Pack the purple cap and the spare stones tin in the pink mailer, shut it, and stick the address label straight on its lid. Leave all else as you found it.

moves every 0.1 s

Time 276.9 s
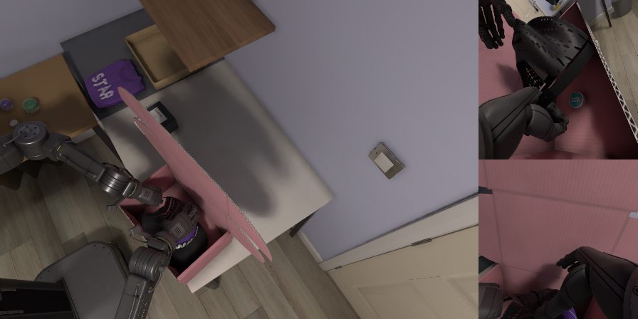C566 R454731305481582553584486552076t515494604i517581607m503585606r489585602l476585588e415717201 L426765324494599514404491527000t512468603i520463604m505461605r492465550l482466546e340715359

R504492493496505503500t493495498 L497503503
R504492493496504503500
R504491493496504503500t491496498
R498499500500500500500 L498499500500500500500
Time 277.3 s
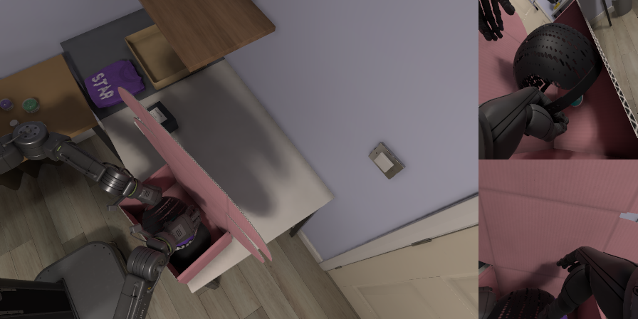C566 R456730303482584552587489548079t510491603i517581607m503585606r489585602l476585588e416715201 L426766324494599514404490526000t512468603i520463604m505462605r492465550l482466546e339716360

Rt501502501
Rt505504502
hold
Lt501497500
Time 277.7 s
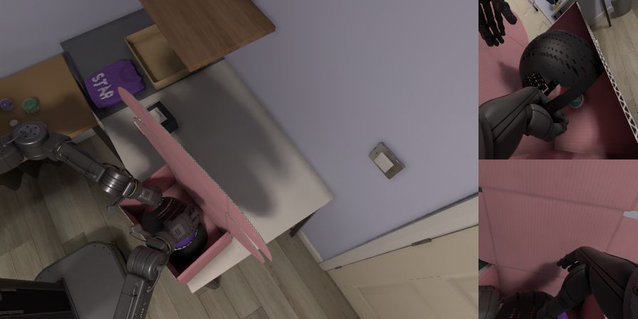C566 R455731304482583552587488549077t512494604i517581607m503585606r489585602l476585588e416716201 L426765324494599514404490527000t512468603i520463604m505461606r492466550l482466546e340715359

L499499500
Rt501501500i500505499l500501499
R503500491503502500500t501505500i500501499m500496500r500496500l500498501 L499503501501499500500t501498499
R509500479507505501500l500499500 L498507502503497502500
R516505464512509502500t500505500i500498499m500496500r500496500l500500501 L498511502504495503500
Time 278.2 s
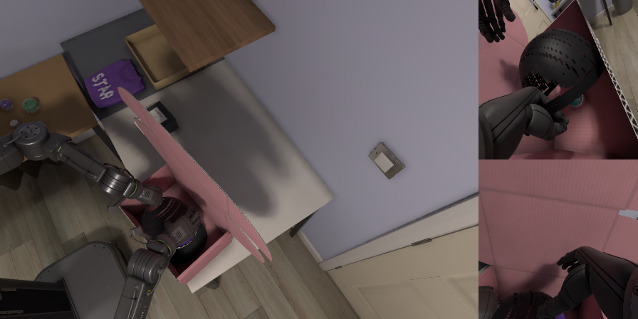C566 R456731302483581555588487546071t513498605i517582606m503582605r489582602l476584588e415717198 L426766324493599516404489525000t512468604i520463604m505461606r492466550l482466546e340715359

R521510453515512503500t500505500i500497500m500495500r500496500 L499513502505494504500
R524516447516514503500t500505500i500496500r500495500l500496502 L499514503505494504500t501496499m500503498
R525518446516514503500t500505500i500495500m500495500l500501500 L499514504505494504500t503483494i497507497m499509495
R525519447516514503500t500505500m500495500r500495500l501500500 L498513504505494504500t505472486i494512493m498514490l500500499
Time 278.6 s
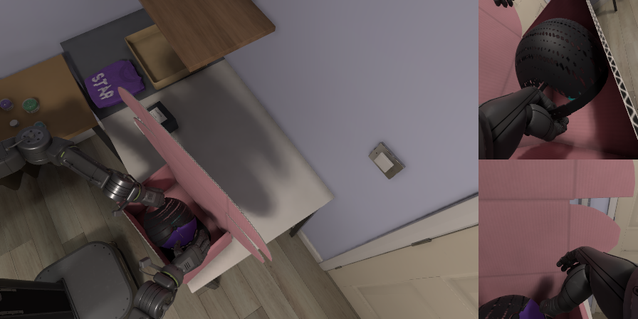C566 R464735285490569572594483529061t513504605i517578606m503577605r489577602l476582589e407718182 L426771325487597521403483518000t512467603i520463604m505462605r492465550l482466546e343717356

R525519447516515503500t500504500i500496500m500495500r500495500l500499500 L498512504505495504500t505470483i493513492m498515489r499499498l500500498
R524518449515515503500t500504500i500496500m500495500r500495500l500498501 L499509503504496503500
R521517453514514503500t500504500i500496500m500495500r500495500l500499500 Li494512493l500499498
R517514461511512502500t500504500i500496500m500495500r500495500l500497502 L499501501501499500500t504478488i495510494m498512492r500499498
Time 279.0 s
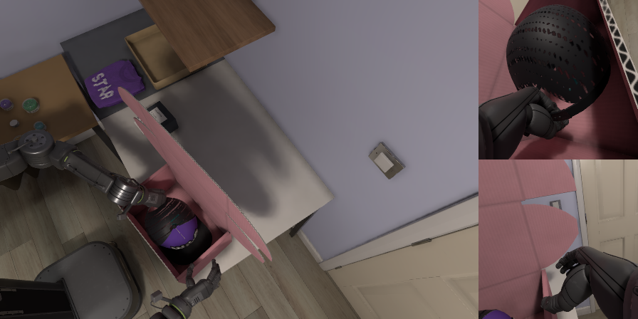C566 R474741267501554584598483509051t513508605i517573605m504571606r489571602l477582589e400718172 L426775326482595525403478512000t513462602i519464603m505464604r491464549l482466544e344717353

R512511469509509502500t500504500i500496500m500495500r500495500l500499501
R507507480506506501500t500504500i500496500m500495500r500495500l500495502 Lt503482491i496509495m498510494
Rt500504500i500495500m500495500r500495500 Lt503483492
Ri500495500m500494500r500495500l500495502 Lt502490496i498505497m499506496r500500499l500500499
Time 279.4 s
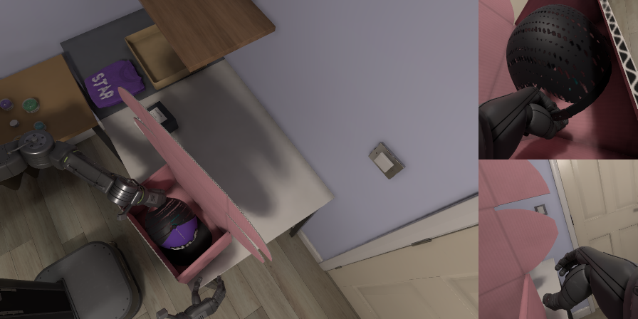C566 R478744259508547588599484500041t513513605i517568605m504564606r489565602l477576591e397719169 L426775326482595525403479512000t512463602i519463603m505463604r491464547l482465543e344717353

Rt500503500i500495500m500495500r500495500l500495500
Rt500503500i500495500m500494500r500495500 Lt502487495i497507497m499507496
Rt500504500i500495500m500494500r500495500 Lt502484493i495508497m498509495
Rt500504500i500494500m500494500r500495500l500496500 Lt502484492m499510494
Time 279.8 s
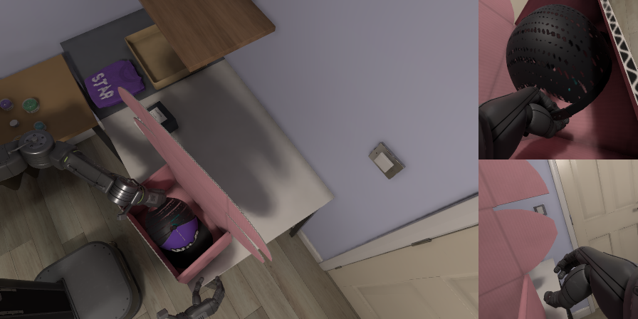C566 R478744258508547588599484499031t513516605i517562606m504557606r489559602l477570592e397719169 L426775326482595525403479512000t513462603i521463604m505463605r491464547l481465542e344717353

Rt500504500i500494500m500494500r500494500l500495500 Lt502484492i495509496
R498499501t500504500i500494500m500494500r500495500l500495500 Lt502482491m498510493
Rt500505500i500494500m500494500r500494500l500496500 Lt503481490i495510495m498511493
Rt500505500i500494500m500494500r500494500l500495500 Li495510495
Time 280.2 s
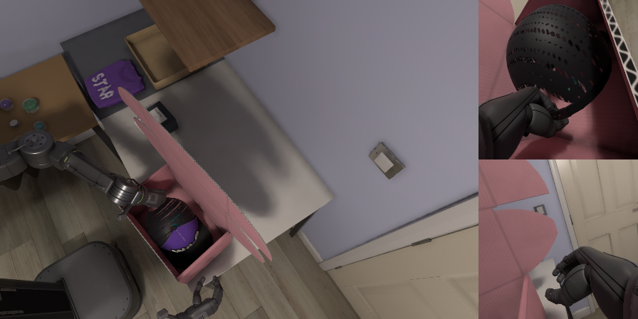C566 R478744259508547588599484499019t513521605i517554606m504550606r489552602l477565592e397719169 L426775326482595525403479512000t513462603i519463604m505463605r491464547l481465542e344717353

Rt500505500i500494500m500494500r500494500l500495500 Lt503480489i495511494m498511492
Rt500505500i500494500m500494500r500494500l500495500 Lt504477486i495513493m498513491
Rt500505500i500494500r500494500l500495500 Lt504474484i494513493m497514490
Rt500505500i500493500l500495500 Lm497515490
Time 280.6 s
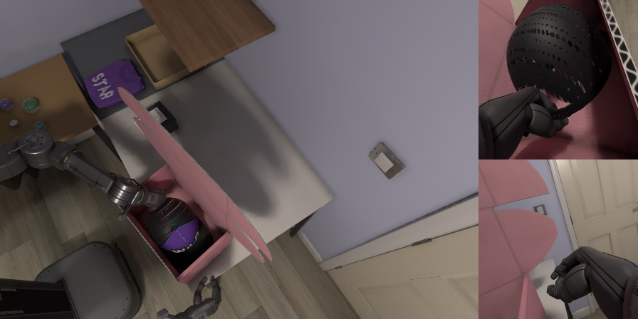C566 R478744259508547588599484499006t513527605i517547606m504543606r489545603l477559592e397719169 L426775326482595525403479512000t513461602i519464603m505464604r491464547l481465542e344717353

Rt500505500l500495500 Lt504476485i495512493m498513490l500500501
Rt500506499i500496499m500499499l500495500 Lt502489494i499502499m500502497r500501502
Rt499506500l500495500 L498500500t500510501i501486502m501483502r500501504l501502504
Rt499505500l500495500 Lt499523503i501477502m501479502r500502508l501502506
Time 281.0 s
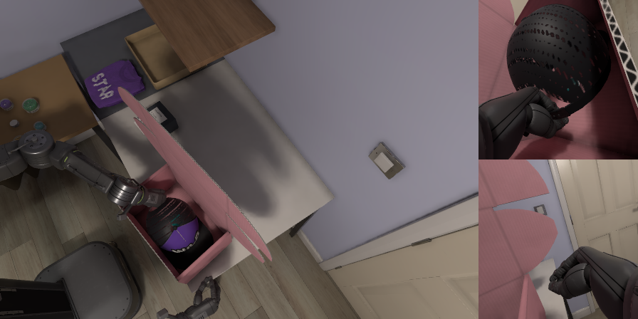C566 R478744259508547588599484499000t513533605i517542605m504542605r490542602l477553592e397719169 L426775326482595525403479512000t513461602i520460605m506461604r492465548l481465544e344717353

Rt500502500l500493500 Lt499523503m500478502r500501504
Rt501511496i500493498m500497499l500493500 Li500485500m499486500
Li499493499r500500502
Rt500504498i500496499m500499500 Lr500500502l500500501
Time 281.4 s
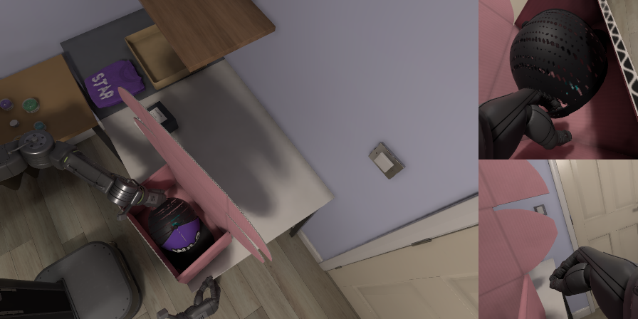C566 R478744259508547588599484499000t512536604i518543606m503541605r489542602l476545592e397719169 L426775326482595525403479512032t512483605i520439605m505439605r492466553l482467549e344718353

Ri499497499
Rt501503499 Lr500500501
Rt501504499 Ll501500501
Ri500497499
hold
hold
L499500500
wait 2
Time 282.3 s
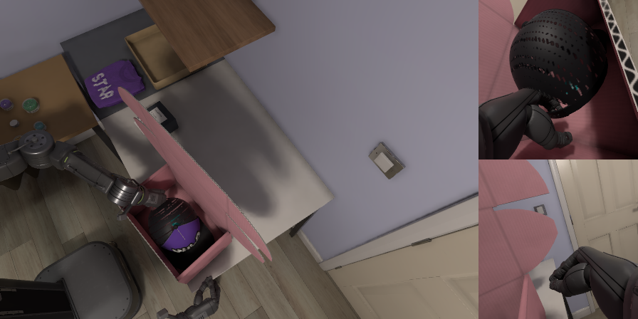C566 R478744259508547588599484499000t512535604i518542606m504541605r489542602l476544592e397719169 L426775326482595525403479512034t512484605i520437605m505438605r492466555l482467550e344718353

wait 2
L498497500
L498495500
L499490501
L499487501
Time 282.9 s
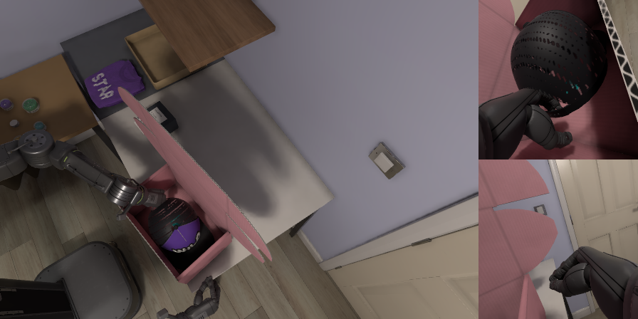C566 R478744259508547588599484499000t512535604i518542606m504541605r489542602l476544592e397719169 L426774326482595525403479512034t512484605i520437605m505438605r492466555l482467550e344717353

L499482501
L498479500
L498476500
Ri500498499 L499474500e502484503
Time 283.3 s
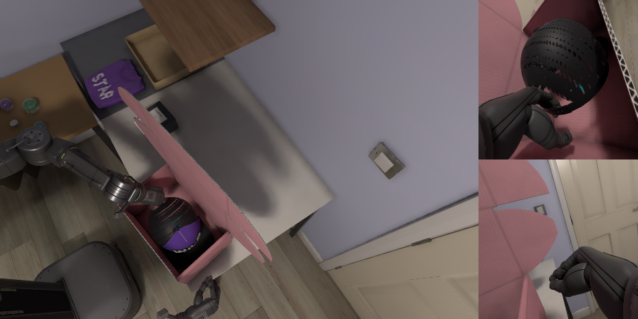C566 R478744259508547588599484499000t512535604i518542606m504541605r489542602l476544592e397719169 L426767326482595525403479512034t512484605i520437605m505438605r492466555l482467550e344714355

L499473501e503479503
L499474500e503475503
Ri499497499 L498476500e503478502
L498480500e503481501
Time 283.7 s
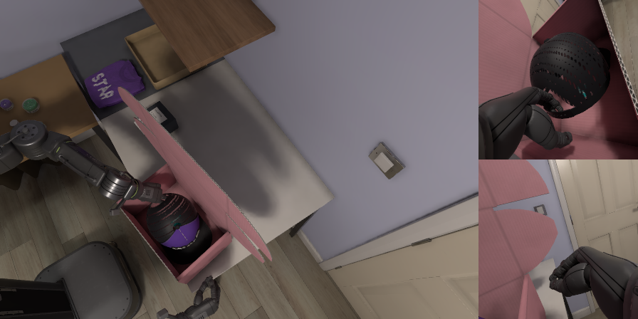C566 R478744259508547588599484499000t513535604i518543606m504541605r489542602l476544592e397719169 L426759326482595525403479512034t512484605i520437605m505438605r492466555l482467550e345706356

L499487500e502487500
Le503494498
hold
L498499500
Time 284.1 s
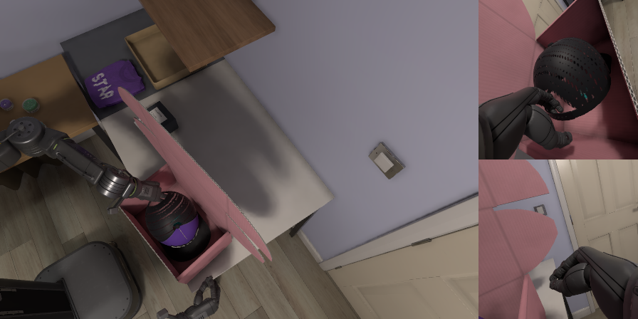C566 R478744259508547588599484499000t513535604i518543606m504541605r489542602l476544592e397719169 L426755326482595525403479512034t512484605i520437605m505438605r492466555l482467550e345703356

hold
hold
hold
L498503501t500503500i500497501m500496500
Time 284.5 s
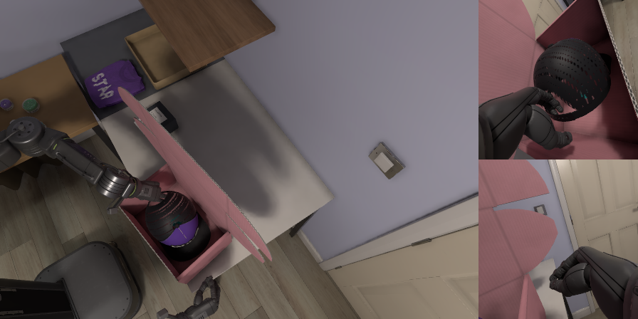C566 R478744259508547588599484499000t513535604i518543606m504541605r489542602l476544592e397719169 L426755326482595525403479512034t512484605i520437605m505438605r492466555l482467550e345703356

L498508501t500504500i500496501m500495500
L498513501m500496500
L499516500i500498500
L500520498
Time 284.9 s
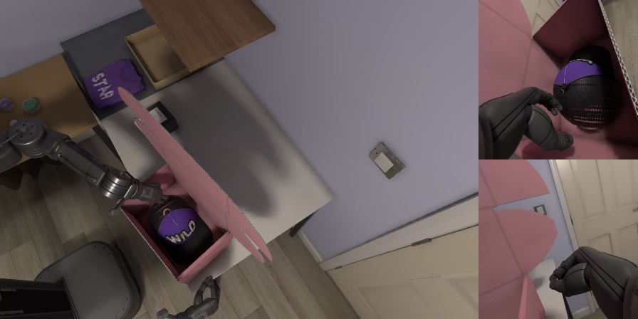C566 R478744259508547588599484499000t513535604i518543606m504541605r489542602l476544592e397719169 L426760327482595525403479512042t512488605i520433606m505433605r492466555l482467550e345705356

L502522496
L503518495
L503511495
L502502497
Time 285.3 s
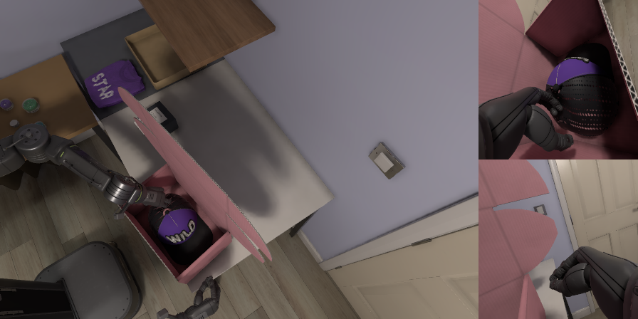C566 R478744259508547588599484499000t513535604i518543606m504541605r489542602l476544592e397719169 L427766325482595525403479512042t512488605i520433606m505433605r492466555l482467550e346709354

L500494499
L499484501
L497475502
L496465502
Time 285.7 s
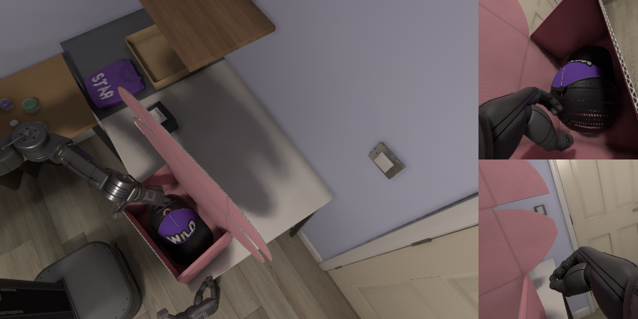C566 R478744259508547588599484499000t513535604i518543606m504541605r489542602l476544592e397719169 L427760325482595525403479512042t512488605i520433606m505433605r492466555l482467550e347707354

L495459502e499471506
L494457502e498466506
Re501499501 L494460503e498465504
L495473502e500476501
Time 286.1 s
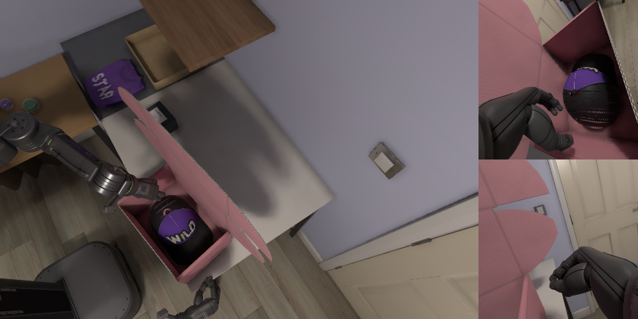C566 R478744259508547588599484499000t513535604i518543606m504541605r489542602l476544592e397719169 L426746326482595525403479512042t512488605i520433606m505433605r492466555l482467550e346697356

R498499501 L496487501
hold
hold
hold
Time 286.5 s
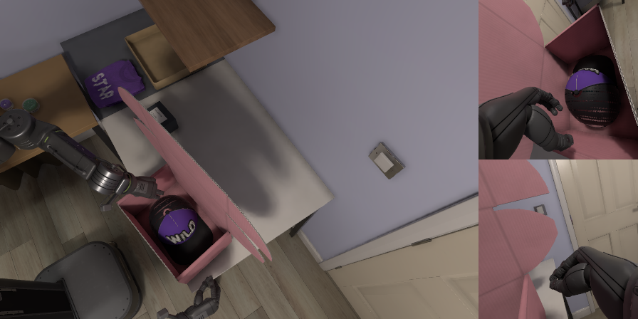C566 R478744259508547588599484499000t513535604i518543606m504541605r489542602l476544592e397719169 L425745326482595525403479512042t512488605i520433606m505433605r492466555l482467550e345693357

R494509505 L493496505496494495500t500497500i500503500m500503500
R490520509 L487494511491487489500t500494500i500505500m500505500
R486530514500501500500 L481492517487480484500i500505500m500505500
R485531516 L478492521484477481500t500495500i500506500m500505500
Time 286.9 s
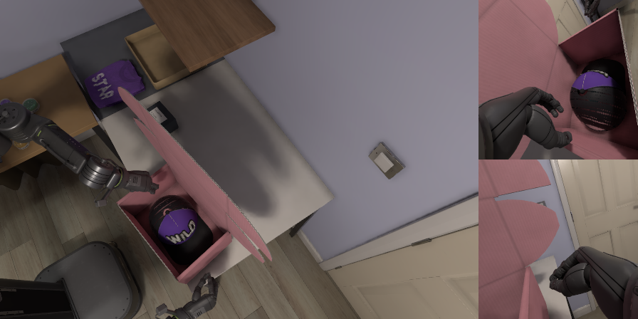C566 R475752262508547588599484499000t513535604i518543606m504541605r489542602l476544592e396725171 L422743329492599512400492497032t512483605i520438606m505438605r492466555l482467550e339695363

R484524516 L477493521483476479500t500496500i500506500m500505500
R485514514 L477495521483475479500t500496500i500506500m500505500
R489505510 L477497520483475479500t500496500i500506500m500505500
L478500519482475479500t500495500i500506500m500505500
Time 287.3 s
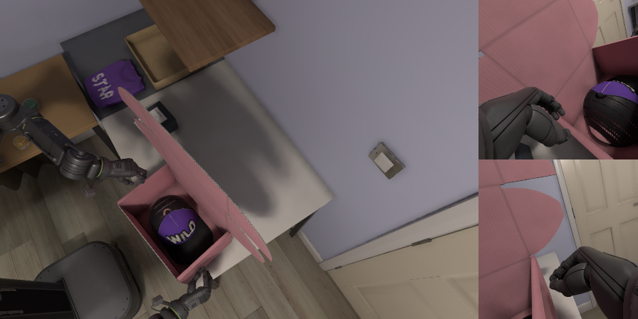C566 R471757267509547588599484499000t513535604i518543606m504541605r489542602l476544592e392735174 L415741336517598493407514467021t512478605i520445606m505444605r492466555l482467550e324701374

L478505518482476479500t500495500i500506500m500505500
Ri500497499 L479509517482476479500t500495500i500506500m500505500e462529511
L480513514482476478500t500495500i500507500m500505500
L481516512482476478500t500495500i500507500m500505500
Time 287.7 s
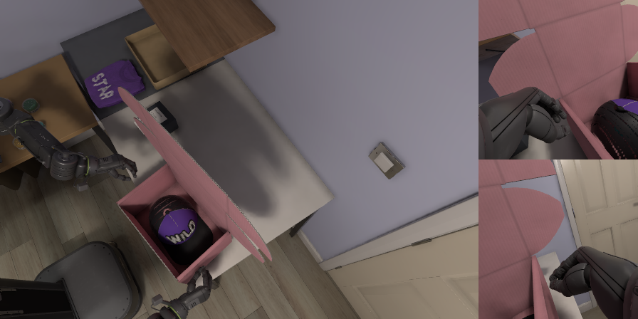C566 R471757267509547588599484499000t513535604i518543606m504541605r489542602l476544592e392736174 L409744341545587481426525438008t513473605i520453606m505450606r492466555l482467550e310711379

L483519509482477478500t500495500i500507499m500506500
L486521506483477477500t500495500m500506500
L489522501483476477500t500495500m500506500
L492523496484475478500t500495500e497545480
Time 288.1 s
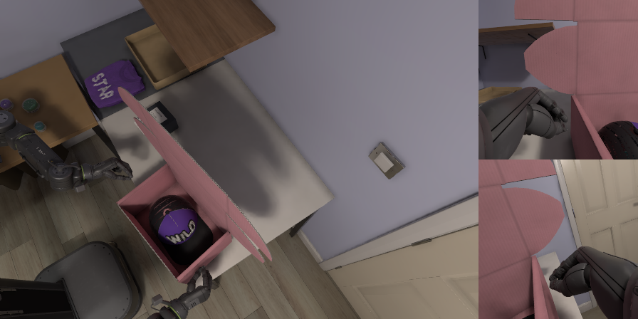C566 R471757267509547588599484499000t513535604i518543606m504541605r489542602l476544592e392736174 L405751343572567481454525415000t513467605i520458605m505457606r492466555l482467550e302725377

L496521489485474480500t500497499i500502500m500502499e508547473
L501517483487474483500t501489496i499505498m500505497r500500499l500500499e513554462
L503511481490477487500t502483493i497508497m499508495r500500497l500500498e509565446
Ri499496499 L503508484493481491500t501490496i498504498m499505497e501568436
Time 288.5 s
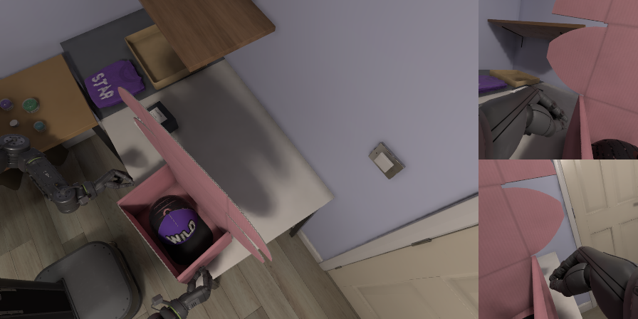C566 R471757267509547588599484499000t513535604i518543606m504541605r489542602l476544592e392735174 L406756338587550495484517403000t513463604i519459605m505459605r492466554l482467549e304744365

L500506491496488495500t500497499i499502499m500502499l501500498e496550449
Li500502499r500500498l500500498e497526471
Lr500500498l500500498
Ri500498499 Lr500499498
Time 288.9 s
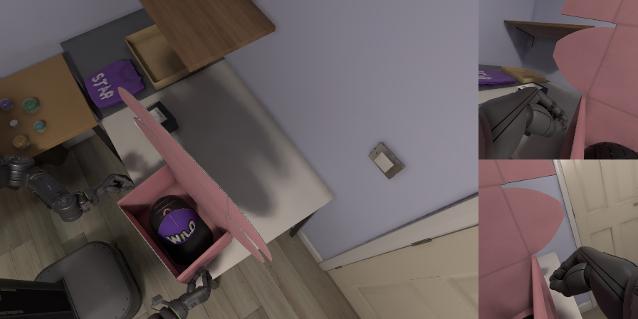C566 R471757267509547588599484499000t512535604i518542605m504541605r489542602l476544592e392735174 L406757337588547500492515401000t512465604i520458605m505459605r492466551l482467546e303756352

Ll500499499
Rt500503499
L499499500m499501500
R499499499
hold
Lm500502499
